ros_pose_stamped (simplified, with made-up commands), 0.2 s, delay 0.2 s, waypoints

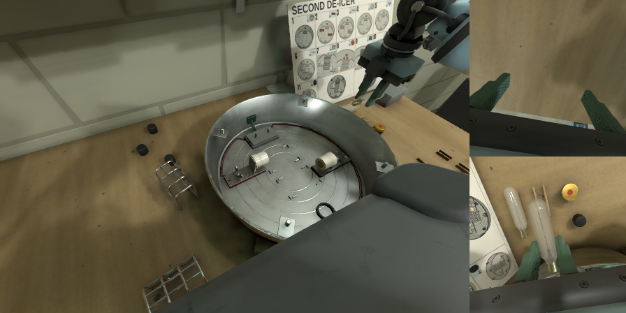R 438 -539 107, 2 -1 -100, -100 0 -2, 24. L 342 412 149, 0 -1 -100, 0 -100 1, 110. Base. Head -26 52. Camera 192 -33 415, 56 -27 -78, -43 -90 0
right_pose: {position: {x: 0.4383, y: -0.5394, z: 0.1070}, orientation: {x: -0.708, y: 0.707, z: -0.011, w: 0.002}}
right_gripper: {position: 0.0239}
left_pose: {position: {x: 0.3420, y: 0.4120, z: 0.1495}, orientation: {x: 1.000, y: 0.001, z: 0.000, w: 0.005}}
left_gripper: {position: 0.1100}
base: {forward: 0.0000, left: 0.0000, turn_left: 0.000}
head: {pan: -0.449, tilt: 0.902}

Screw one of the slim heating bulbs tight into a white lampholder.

right_pose: {position: {x: 0.4338, y: -0.4527, z: 0.1375}, orientation: {x: -0.704, y: 0.710, z: -0.003, w: 0.003}}
right_gripper: {position: 0.0193}
left_pose: {position: {x: 0.3422, y: 0.4118, z: 0.1490}, orientation: {x: 1.000, y: 0.000, z: 0.000, w: 0.000}}
base: {forward: -0.0001, left: -0.0001, turn_left: 0.000}
head: {pan: -0.447, tilt: 0.902}
